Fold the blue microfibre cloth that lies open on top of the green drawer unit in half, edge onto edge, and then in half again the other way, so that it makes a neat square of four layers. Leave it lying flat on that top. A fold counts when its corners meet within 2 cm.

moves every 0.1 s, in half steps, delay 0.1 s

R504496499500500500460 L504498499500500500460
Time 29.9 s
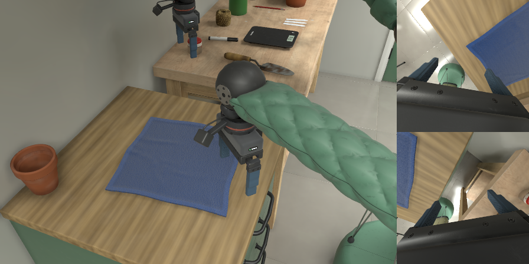C539 R486639529500600500462500592110e591562600 L516639385500600500462500593110e607599297

R511502503496502504460 L501500499500502500460
R521514511488504508460 L499502501500504500460
R526522517483504511460 L497504503501506501460
R528522515481504509460 L497504503501506501460
R528520513483504511460 L497506500500506500463
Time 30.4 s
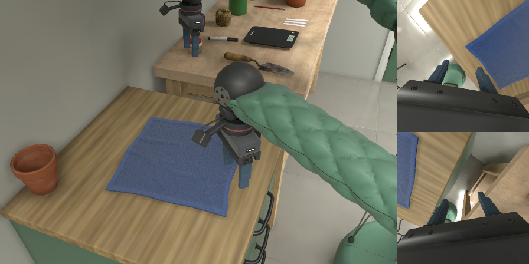C539 R490642531494599491464507593058e596572608 L515640386500600500465500594055e606600298

R528518513484504509481 L499506499500506500500
R526518514487504507500e520652536 L499504499501506499500
R524514511488504505500 L499502499503504500500
R518514505491502505500 L499502501501504501500
R513510499493500504500e500590494 L500500500
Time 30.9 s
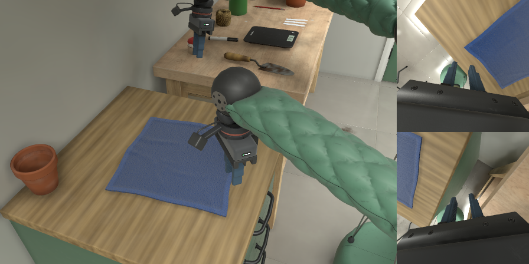C539 R495648534487597478466517593028e603616619 L514642386500600501469499595028e606601298

R516508499493502504500e503580492 L501500499500504500500
R517508504491502505500e507576490
R517510506493502507500e509558492 L501500501500504500500
R514510506493502504500e513544496 L501500501
R505512482491506505500e506524497 L496508501501508501500
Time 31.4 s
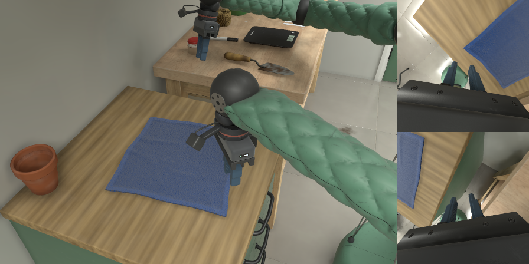C539 R498651535482594471467522592028e606643616 L514643386500600501473499596028e605602298

R494516449487510507500e493508495 L493516501503514500500
R488514440490508507500e479480495 L494518500503512500500
R486504453496506501500e475456499 L496510498500508500500
R490494466500504500500e473444500 L500502500500506500500
R491494470e469446496 L501500501
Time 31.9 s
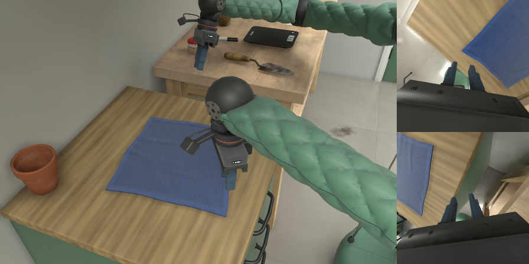C539 R495654524477591466472527592028e604643616 L511647386500600502481498598028e604604299

R490496471501502499500e468464492 L503502500501504501500
R487494471501504499500e461502479 L500500500
R485494465501504499500e447554457 L500502500500504500500
R482496454501504499500e435590438 L500506500500506500500
R478496447503504497500 L497506500501506501500
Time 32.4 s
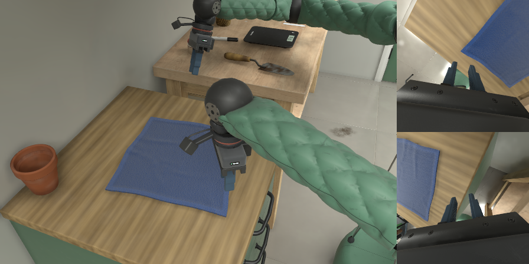C539 R490654515477592468475526593028e596638613 L511648387500600503485497599028e604605300

R476494444503504497500 L499506499501506501500
R470494432503506497500 L500508500501508499500
R465494421506508497500 L501510501501510499500
R460496409506508497500 L499512501501510501500
R456496405504508496500 L497514500501512501500
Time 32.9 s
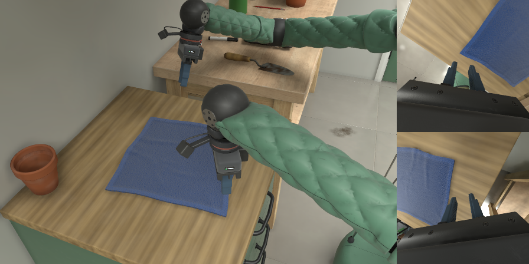C539 R481654497478594473481523595028e577655594 L510651387501600504492496600028e603607300

R456498399506510495500 L499516501503512500500
R456498402506510495500e420510392 L499516501503512500500
R503498503500500500500 L504496502500500500500
R499496499 L507484502
hold
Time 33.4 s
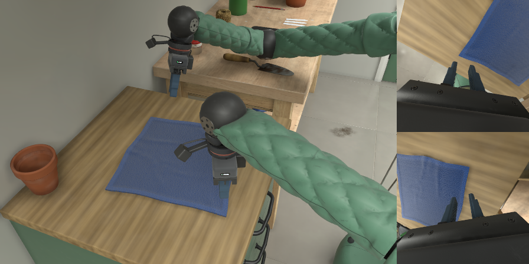C539 R475654485480595476486521597028e565659578 L509654388501600505498495600028e603609300

R504496499 L503500497
hold
hold
R504496502
R503496500e496490501
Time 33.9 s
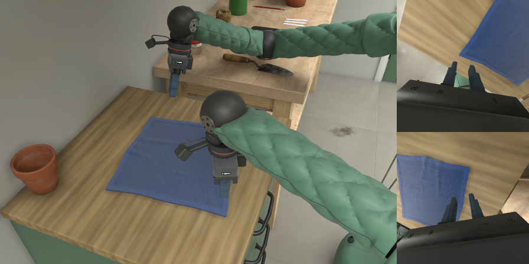C539 R475654485480595476486521597028e564660578 L509654387501600505498495600028e603609300

Re495466513
R503494500e498458518 L501496499
Re498454518
Re496452517
Re497456514
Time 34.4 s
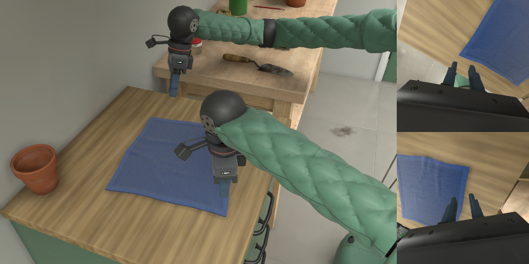C539 R475654485480595476486521597028e565650584 L509654387501600505498495600028e603608300

Re497460511
Re497462508
Re495462507
Re496468504
Re496466504
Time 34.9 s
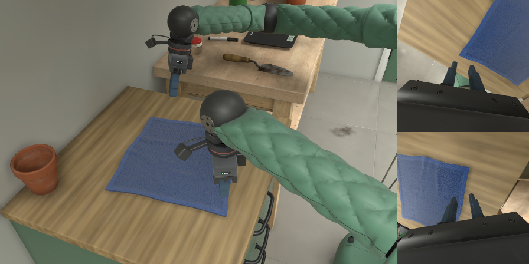C539 R475654485480595476486521597028e566637589 L509654387501600505498495600028e603608300

Re494468500
Re494470500
Re494470500
Re494470500
Re492474494
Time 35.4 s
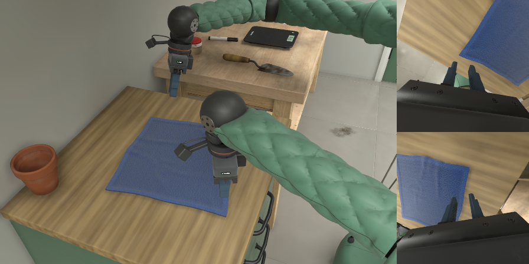C539 R475654485480595476486521597028e567627592 L509654387501600505498495600028e603609300

Re493474495
Re493472495
Re493474495
Re493472495
Re492474494
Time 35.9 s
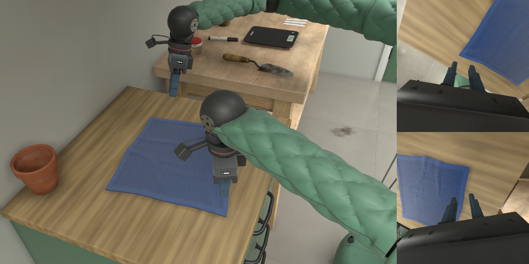C539 R475654485480595476486521597028e568618594 L509654387501600505498495600028e603608300

Re492478494
hold
hold
hold
hold
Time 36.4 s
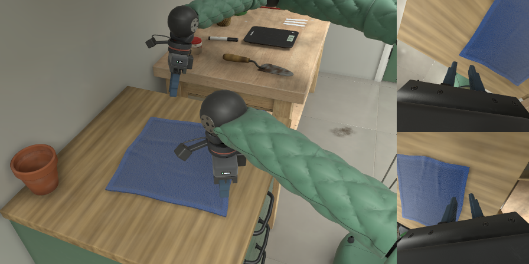C539 R475654485480595476486522597028e568613595 L509654387501600505498495600028e603608300

R491498476501502499500 L503498500
R480498448503504497500e447498445 L503498500500502500500
R468500424506506497500e430496423 L500502497501506501500
R461500411506508497500e425500409 L499504499501506501500
R459504405506508495500 L500504500500506500500
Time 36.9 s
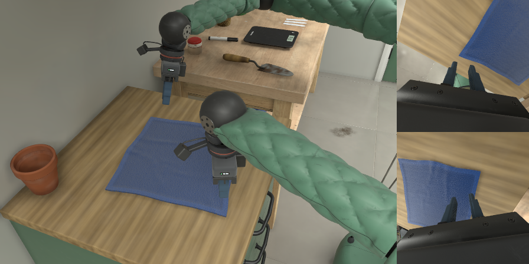C539 R469654473481596479489519598028e560612586 L509654387501600505501495600028e603608300

R457502403506510495500 L501502501500506500500
R459502405506510495500 L501502501501508501500
R460502406507510496500 L501504501501508501500
R460506406507510496500 L501506501501508501500
R459508405507512496500 L501508501501508499500
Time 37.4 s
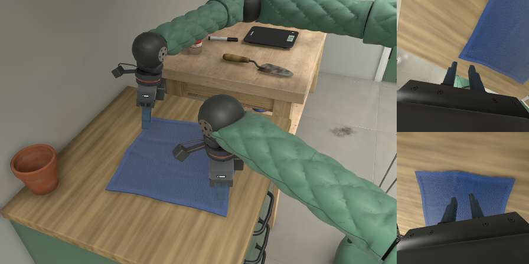C539 R457656448485598486499514599028e543612560 L508656388501600505507494600028e603610301

R457510403507514493500 L500510500501510499500
R459512405509514492500e455488359 L500512500501510501500e488514511
R462516408512514492500 L501516501501512501500e493522510
R462516408512518492500 L503520500501514501500
R464528416515522489500 L503530500503516500500
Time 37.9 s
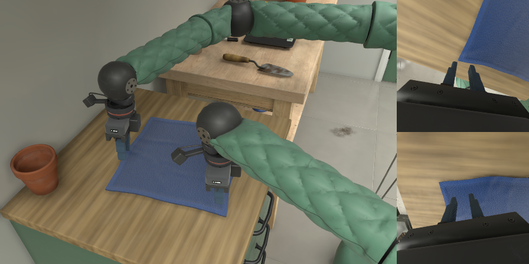C539 R445661423492600497513504599028e531609528 L508661388502600507517493598028e602612301

R469534428516524488500 L500532500503516500500
R482534454515520489500e493516365 L501534501503514500500
R494524481510514493500e498514409 L501526501501512501500
R500510497504508496500e501512442 L503510503
L504500502
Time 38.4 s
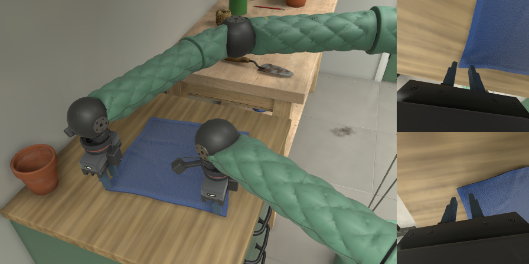C539 R439669410502600509529491595028e527611498 L507670388502600508530491595028e602617301

L504496499500500500500
L503498497
R501498499
hold
L503494500
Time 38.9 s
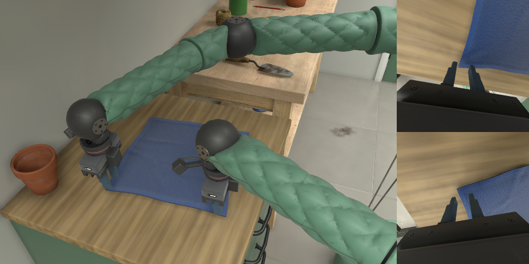C539 R439670409503600508530491595028e527611496 L507670388502600508530492595028e602618301

R504496499
L504494499
R504496499
hold
hold
R503498500 L503500500
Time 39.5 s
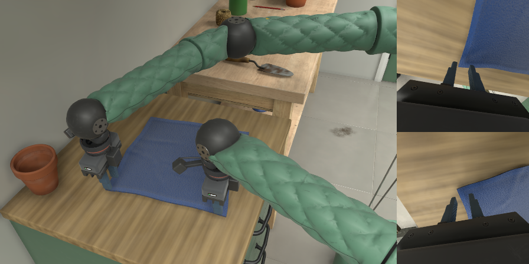C539 R439670410503600508530491595028e527611496 L507669388502600508530492595028e602617301

R503502500 L503504500
R503506500 L503508500
R503508500 L503508500
R501508499 L503508500
R501508499 L503508500
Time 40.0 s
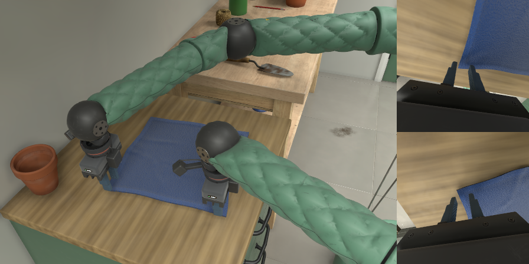C539 R439671410503600508530491595028e527612496 L507671388502600508530492595028e602618301

R504508499 L503508500
R503506500 L503510500
R503506500 L503510500
R503506500 L503508500
R503508500 L501508499
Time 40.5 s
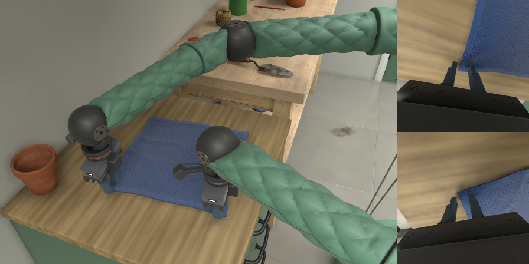C539 R438674410503600508530491595028e527614496 L507674388502600508530492595028e602620301

R503508500 L501508499
R504508499 L503508500
R504508499 L503508500
R504496499 L503496500
hold
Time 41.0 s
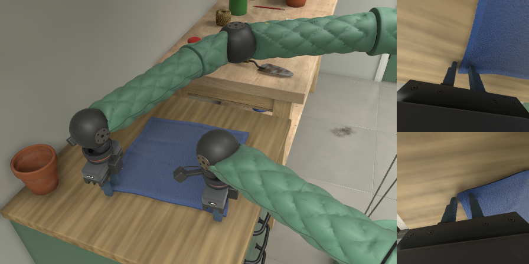C539 R438676410502600508530491595028e527615496 L507676388502600508530492595028e602621301

L501498499
hold
hold
hold
R504498504501500501493 L503498503500500500493
R505500506 L504500507
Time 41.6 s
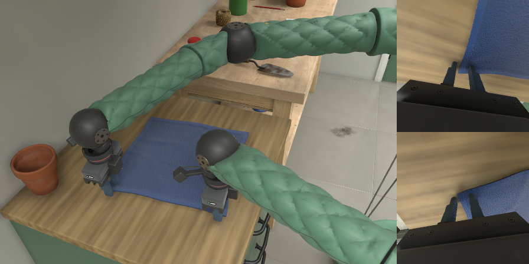C539 R438676410503600509530491595028e527615496 L507676388503600508530491595028e602621301

R505500509 L507500510
R507500510500500500493 L507500510
R507500510 L505500509500500500493
R505500506500500500494 L505500506
R504500504 L504500502500500500495
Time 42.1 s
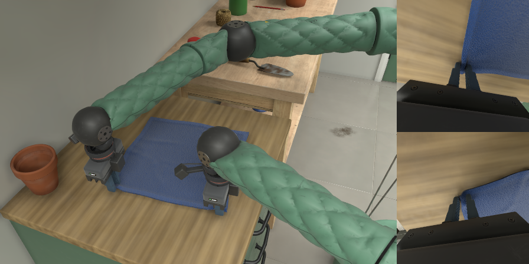C539 R439676412502600509530491595011e527615499 L508676391503600508530491595014e602621302

R503500500500500500496 L503500500
L501500499500500500497
R504500499499500501497
R504500499 L503500497500500500497
hold
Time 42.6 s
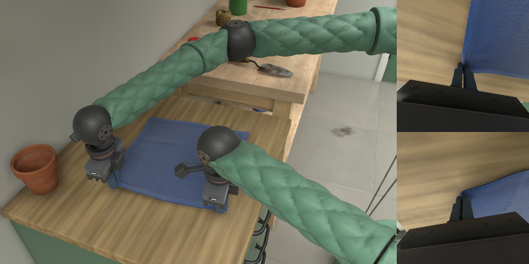C539 R439676413502600509530491595003e527615500 L508676391503600508530491595005e601621303

R504498499 L504498499499500501500
R507486505497500500500 L505486506496500501500
R508468514493500501504 L508468514494500503500
R511442533487500504500 L513442532488500505504
R519422548483500505500e503484565 L519424548483502505500
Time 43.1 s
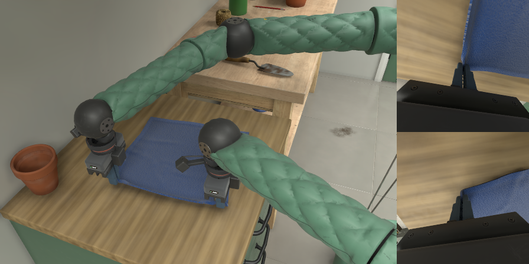C539 R440672415501600505530495595004e527615504 L508672393501600505529495595004e601619303

R523418560481500506500e507484578 L521420562483502505500
R523426566483500505500 L523428566483500505500
R524442570483500505500 L524442570483500505500
R525450575483500505500 L525452575483500505500
R528460583483500505500 L526462582483500505500
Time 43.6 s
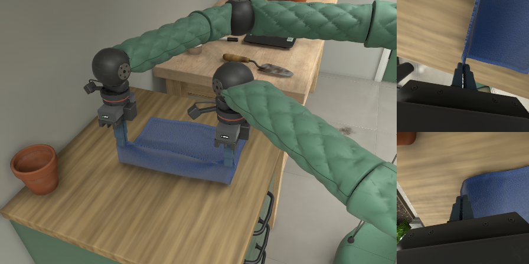C539 R446654432495599489530512595004e531610530 L514654411496599489530511595005e593604314

R530470589483500505500 L529472588483500505500
R530488589481500503500e536514592 L530488589483500505500
R529500590481500503500e543516594 L530500592481500506500e466454593
R529514588483498505500 L530516589481500506500e469450599
R529526585481498506500 L528526583481500506500e469476599
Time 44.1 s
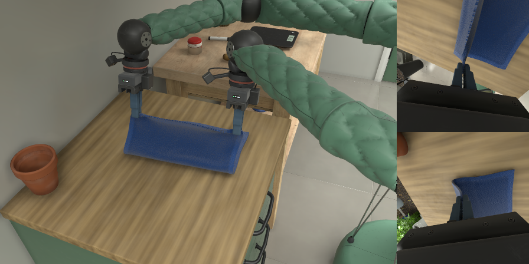C539 R452651454491596475529527592004e543612560 L520651432492596475529527592005e584593335

R526542579481500506500 L526544576483500505500
R522552572483500505500 L524552570483500505500
R520564563483500505500 L520564563484500506500
R517566555483500505500 L519568553484500506500
R514556539486500505500 L517556539486500505500
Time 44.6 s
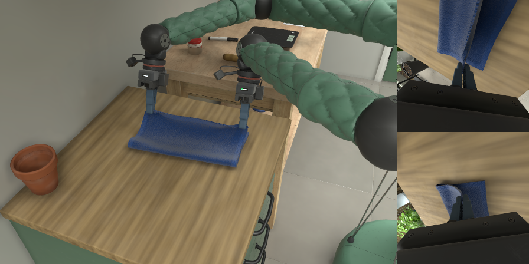C539 R459665476486590458527544586003e558620583 L527665454487590458527544585005e578591358

R510534520490500504500 L510534523491500502500
R507516507496500501500 L505516506496500501500
hold
hold
L503496500
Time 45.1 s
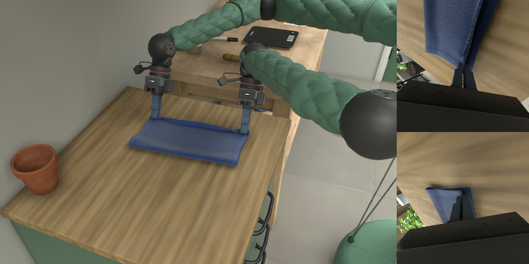C539 R460673481484587452526550583003e564623590 L528673459485586452526550582005e576594368

R503496500
hold
R503494500
R504492499
L504498499
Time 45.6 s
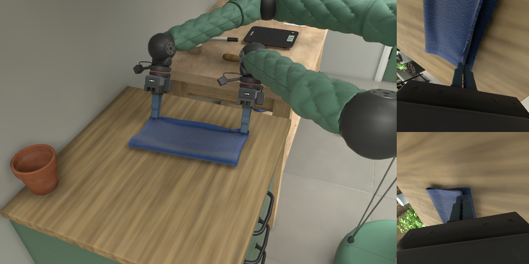C539 R460672481485587452526550583003e565623590 L528672459485586452526550582005e576594368

R504494499
hold
L503496497
R501496499500500500528 L503496497501500501527
R503494497 L503494500
R504490502 L504492502
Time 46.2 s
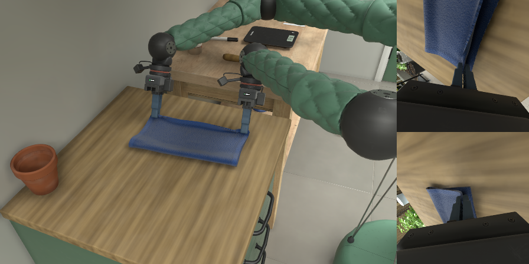C539 R460672481485587452526550583009e565623590 L529672459485587452526550583005e576594368

R505488506 L505488506
R508484512 L507484513
R510478523 L510478523
R513466535 L514468533e498486540
R514454536e512486513 L514454536e503452551
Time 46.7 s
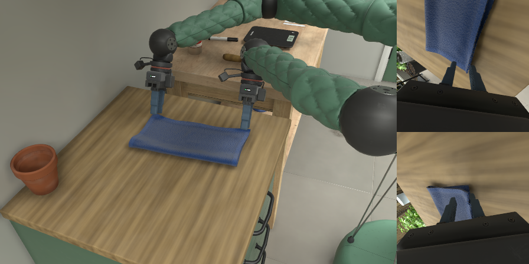C539 R461669484485587453526550583031e567622592 L530670462485587453526550583032e575592370

R513450529501494501500 L513446529501500499500e505452541
R508456514504482502500 L509448513506500497500e504476513
R503474500507470502500 L506460495510500496500e502498487
R498480491508464503500 L504460483513500496500
R498482489510462505500 L508460479513500496500
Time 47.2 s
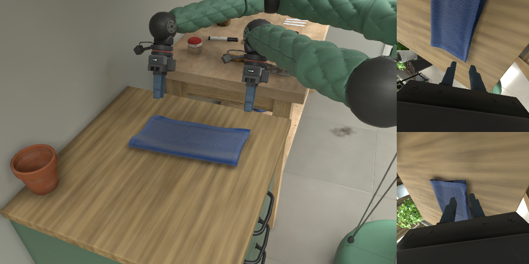C539 R463660490489588453515548586031e568619594 L532658467486588456527547584032e577582373

R498482489508462506500 L514460477511500498500
R498484483508464506500 L518462472511500498500
R495488480510464505500 L520462465513500496500
R494490476508462503500 L520464457513500496500
R490494474508462503500e456496446 L522466450512500495500
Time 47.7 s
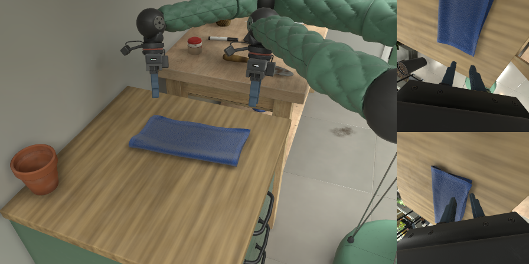C539 R462657486501591459482541589031e561619586 L535648461489593466528536589032e580579360

R490496471510464505500e458498446 L524468446512500495500
R491498473510464505500e461504446 L527470440512500495500
R491502473508464506500e459504443 L531470436511500498500
R490504471508462506500 L534470431511500498500
R491506473510462505500 L536472424512498495500
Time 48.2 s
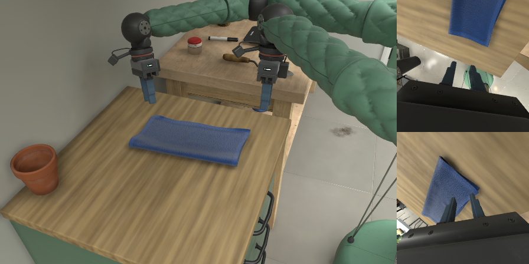C539 R458657479510594468450533580031e552618575 L541640445492597477529524592032e586579338

R491510473510464505500 L536472415512498495500
R491514473510464505500 L539476410512500495500
R491518476508464506500 L542476404513500496500e554518402
R494520479507464505500 L545478401513500496500e562518399
R496522484508464503500 L545480401510500496500
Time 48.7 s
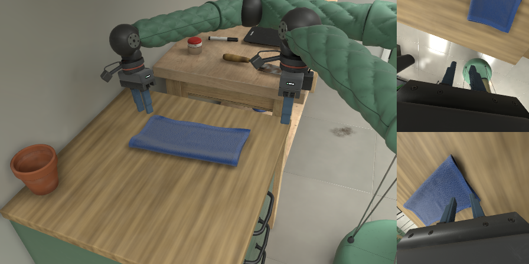C539 R455661472515597480424525561031e545618563 L550634423496599488530513595032e599581312

R499526487508466503500 L544484400510500496500
R498524489507470505500 L544486403510500496500
R499524493507472505500 L542486407507500496500e573524422
R502520496506476503500 L535488422506500497500e562518440
R501514499504484502500 L525490444506500497500e544516459
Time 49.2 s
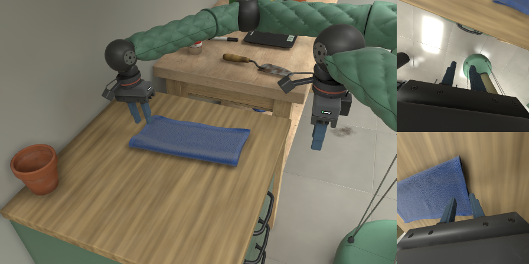C539 R453668469517598492409519536031e541619556 L561630396499600498530503595032e620586286

R501508501 L515494472
R503500500501498501500
hold
hold
L503498497
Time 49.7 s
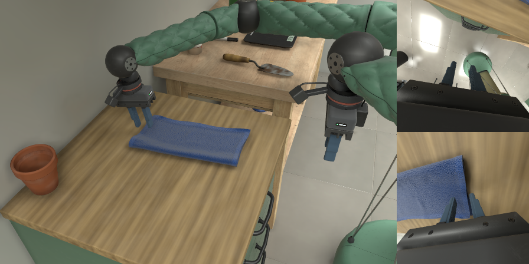C539 R453671469516599495406517529031e541620555 L564630389500600500530500595032e627587280

R503494497
R503494497 L503498497
R504494499
hold
hold
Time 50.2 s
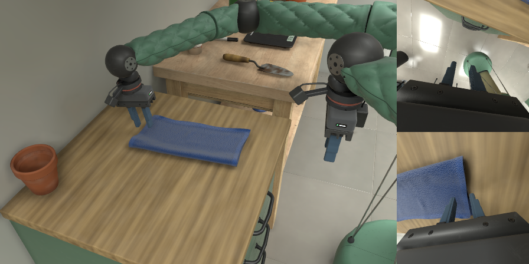C539 R453671468516599495406517530031e540620555 L564630389500600500530500595032e627587280

hold
R501510499
R501522501
R501522501
R501514501
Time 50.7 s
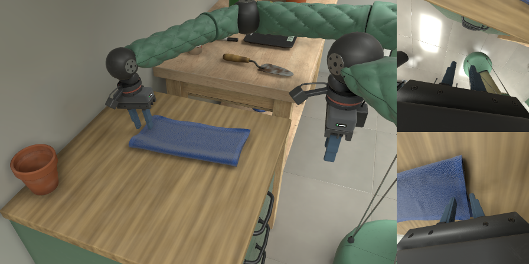C539 R453673469516599495406517530031e541621555 L564630389500600500530500595032e627587280

hold
hold
hold
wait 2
R501498499
R501500499
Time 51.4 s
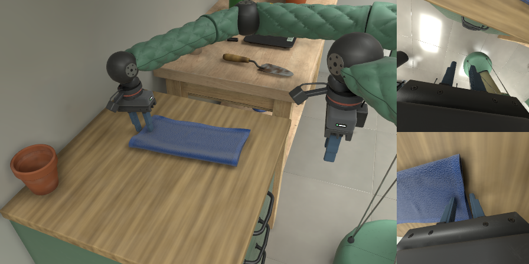C539 R453676469516599495406517530032e541622555 L564630389500600500530500595032e627587280

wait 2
R506500497500500500493
R510500496
R514500495500500500493
R516500496
R513498496500500500493
